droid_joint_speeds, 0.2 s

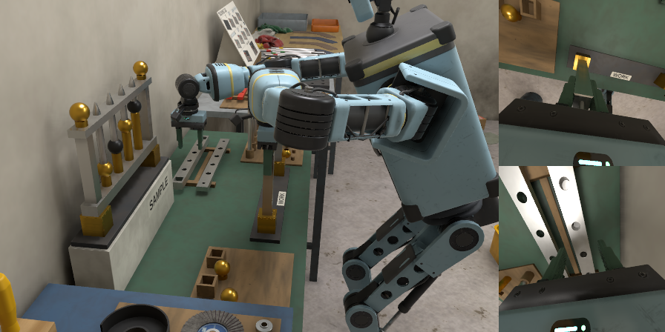R joints 105 8 -80 35 76 -86 -65, 680 -165 73, 0 -1 -100, 100 1 0, 58. L joints 134 52 -104 133 -83 82 -100, 374 202 189, 1 0 -100, 1 -100 0, 25. Torso joints 407. Base. Camera 264 1279 718, 13 -89 -44, -99 -15 0

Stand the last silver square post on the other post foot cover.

[-0.11, 0.01, 0.00, 0.04, -0.05, 0.09, 0.03, 0.47, 0.00, 0.00, 0.00, 0.02, -0.01, 0.01, 0.02, 0.66, 0.000, 0.000, 0.000, 0.00]
